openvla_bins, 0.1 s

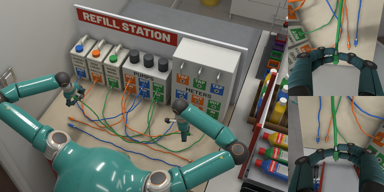R 197 182 1707, 18 58 79, 12 -81 57, 7, tips 0 -13 130, 12 10 131, -12 13 131. L -344 17 1861, 14 40 91, -58 78 -26, 7, tips 0 13 129, 12 -9 131, -12 -13 131. Base. Camera 1623, -3 -64 -77

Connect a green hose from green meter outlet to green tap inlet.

137 120 130 130 121 120 0 128 128 128 128 128 128 128 128 128 151 126 122 127 132 129 0 128 128 128 128 128 128 128 128 128 128 128 128
